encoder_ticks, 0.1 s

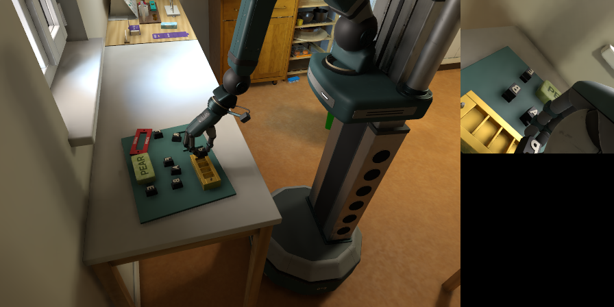R joints -13 39 128 -24 -2, 518 120 879, 1 -2 -100, 97 25 0, 19, tips 15 27 124, 22 61 125, 4 61 125. Torso joints 702. Camera 542 796 1479, -12 -73 -67, -99 14 3
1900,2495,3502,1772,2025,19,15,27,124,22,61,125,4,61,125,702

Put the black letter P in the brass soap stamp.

1903,2496,3499,1777,2026,4,16,41,121,21,52,123,4,57,124,702
